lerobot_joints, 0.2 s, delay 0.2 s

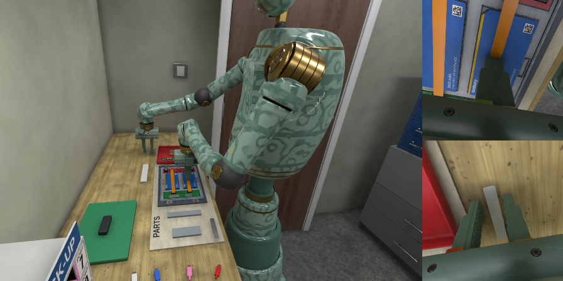R joints 49 13 -39 42 64 -95 -60, 545 -240 23, 0 0 -100, 97 23 0, 26. L joints 24 7 -61 95 66 -125 29, 306 4 35, 0 0 -100, -97 -23 0, 0. Torso joints 475. Base. Camera 215 784 549, 1 -92 -40, -100 -3 6
{"right_j1.pos": 48.5, "right_j2.pos": 12.8, "right_j3.pos": -38.8, "right_j4.pos": 41.8, "right_j5.pos": 64.4, "right_j6.pos": -94.7, "right_j7.pos": -60.4, "right_grip.pos": 23, "left_j1.pos": 24.0, "left_j2.pos": 6.8, "left_j3.pos": -60.8, "left_j4.pos": 95.4, "left_j5.pos": 65.9, "left_j6.pos": -124.5, "left_j7.pos": 29.4, "left_grip.pos": 0, "t1.pos": 474.8, "forward.pos": 0.0, "left.pos": 0.0, "turn_left.pos": 0.0}

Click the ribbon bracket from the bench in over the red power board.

{"right_j1.pos": 48.8, "right_j2.pos": 12.2, "right_j3.pos": -39.1, "right_j4.pos": 39.6, "right_j5.pos": 63.7, "right_j6.pos": -92.8, "right_j7.pos": -61.8, "right_grip.pos": 7, "left_j1.pos": 24.1, "left_j2.pos": 6.9, "left_j3.pos": -60.2, "left_j4.pos": 97.4, "left_j5.pos": 68.2, "left_j6.pos": -127.7, "left_j7.pos": 31.5, "left_grip.pos": 0, "t1.pos": 474.7, "forward.pos": 0.2, "left.pos": -0.1, "turn_left.pos": 0.0}
